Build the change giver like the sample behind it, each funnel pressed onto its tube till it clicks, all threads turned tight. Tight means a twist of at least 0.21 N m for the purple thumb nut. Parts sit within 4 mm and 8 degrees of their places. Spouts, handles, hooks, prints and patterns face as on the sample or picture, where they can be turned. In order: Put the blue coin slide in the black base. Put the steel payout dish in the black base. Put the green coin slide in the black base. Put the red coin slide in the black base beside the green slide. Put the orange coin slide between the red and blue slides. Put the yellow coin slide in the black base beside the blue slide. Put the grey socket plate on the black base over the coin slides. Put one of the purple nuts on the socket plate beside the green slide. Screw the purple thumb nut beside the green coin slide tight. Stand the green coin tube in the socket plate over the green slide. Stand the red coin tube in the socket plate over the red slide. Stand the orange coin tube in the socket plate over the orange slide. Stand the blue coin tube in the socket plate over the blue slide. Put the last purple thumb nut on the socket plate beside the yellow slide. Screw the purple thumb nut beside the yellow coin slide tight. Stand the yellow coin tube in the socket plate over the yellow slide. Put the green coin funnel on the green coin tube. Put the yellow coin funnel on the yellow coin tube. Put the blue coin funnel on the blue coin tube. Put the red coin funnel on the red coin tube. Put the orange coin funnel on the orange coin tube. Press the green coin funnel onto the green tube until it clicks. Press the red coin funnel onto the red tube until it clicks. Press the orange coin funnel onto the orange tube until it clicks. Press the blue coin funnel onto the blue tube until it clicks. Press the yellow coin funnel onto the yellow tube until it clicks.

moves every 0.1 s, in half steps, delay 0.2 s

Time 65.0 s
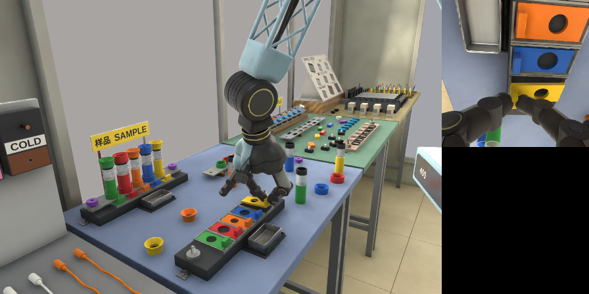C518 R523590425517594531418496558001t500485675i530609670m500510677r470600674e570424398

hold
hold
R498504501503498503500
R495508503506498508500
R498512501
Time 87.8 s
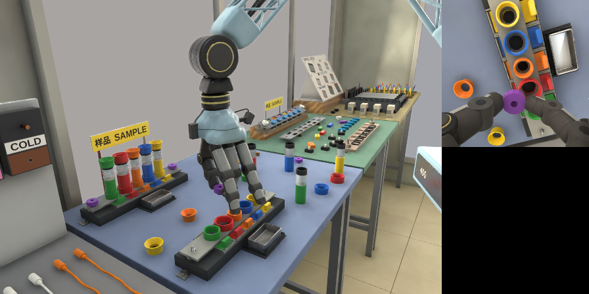C518 R494575409502600500558499419023t500474675i530601674m500521677r470595676e578432437

R460538412500470502500
R472548439500480502500
R486550466500488502500
R495534488
R499514498
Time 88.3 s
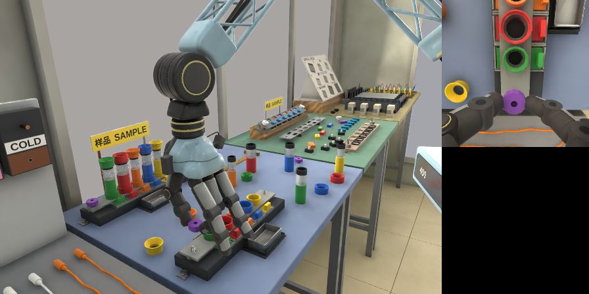C518 R483583385501600500578499438023t500474675i530601674m500521677r470595676e559441432

hold
hold
R498502501
R496506499
R498510500
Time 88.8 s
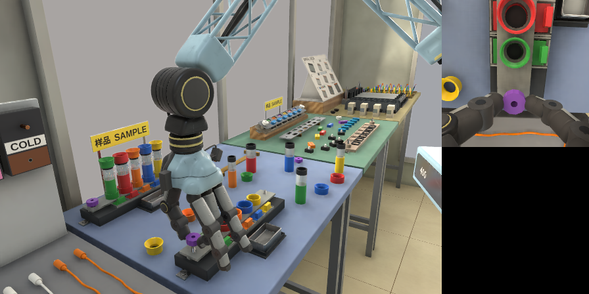C518 R482588383501600500580499439023t500474675i530601674m500521677r470595676e556443432

R498512500
R500512500
R500512500
R500510500
hold
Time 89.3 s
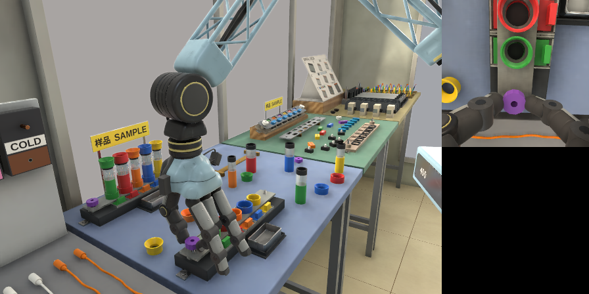C518 R481590383500600500580499439023t500474675i530601674m500521677r470595676e554445432

hold
R500502502500528500500
R499502504500560500500
R497502503500586498500e501482463
R500502502500598500500
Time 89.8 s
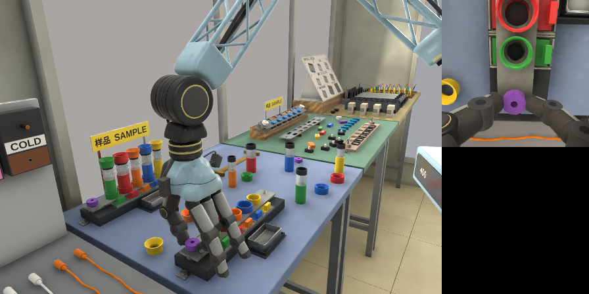C518 R481591383500600500579500438023t500474675i530601674m500521677r470595676e554444431

R500502502500606500500
R500502502500608500500
R499502504500608498500
R501502502500606500500
R501502502500606500500
